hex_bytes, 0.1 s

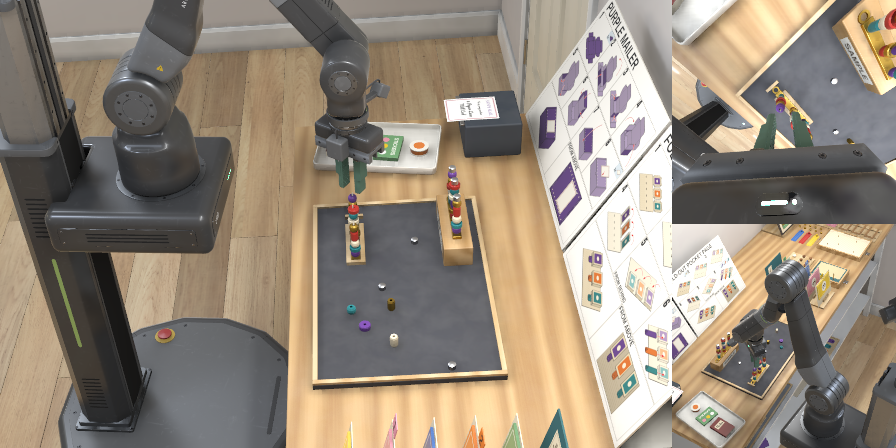R -42 1122 1462, 0 100 0, 82 0 -58, 22. Camera 1244, -4 64 77, 100 6 0

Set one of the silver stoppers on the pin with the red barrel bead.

7648B67E4800800800CBB
